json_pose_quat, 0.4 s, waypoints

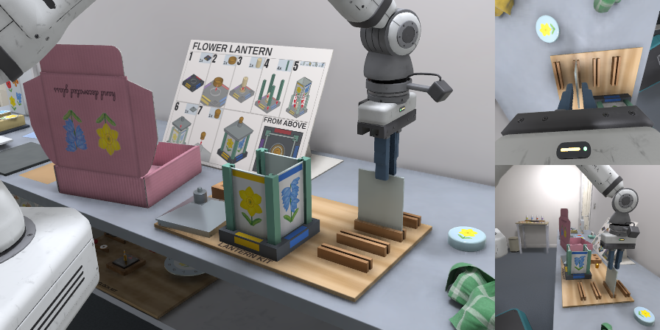R 445 -499 132, 0 0 -100, -85 52 0, 17. Base. Camera -460 -426 488, 92 16 -35, 15 -99 -6
{"arm": {"position": [0.445, -0.499, 0.132], "rotation": [0.002, -0.490, 0.872, 0.001], "gripper": 0.017}, "base": [0.000, 0.000, 0.000]}

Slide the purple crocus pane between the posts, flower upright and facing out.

{"arm": {"position": [0.445, -0.500, 0.114], "rotation": [0.002, -0.490, 0.872, 0.000], "gripper": 0.000}}
